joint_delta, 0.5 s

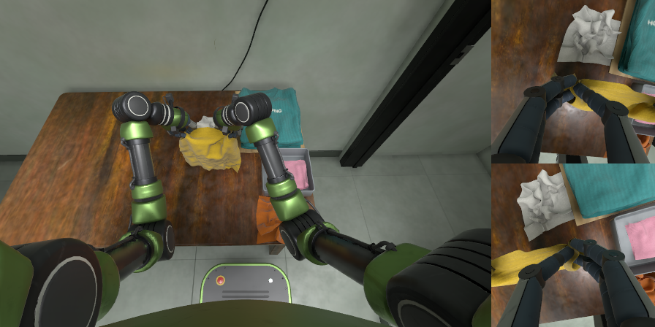R joints -26 20 105 24 -83 127, 587 55 232, 33 1 -94, -18 -98 -8, 0, tips 0 -7 145, 12 5 147, -12 3 147. L joints 9 15 113 46 -102 103, 589 212 231, 34 -3 -94, 14 -99 8, 0, tips 0 9 146, 12 -4 148, -12 -4 147. Torso joints 621. Base. Head 0 60. Camera 100 1 859, 50 0 -87, 0 -100 0

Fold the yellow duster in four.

R503563500471478508500t500512494i500491496m500489495 L492559515485505547500t500487494i500509496m500509496 B500500500 E501500
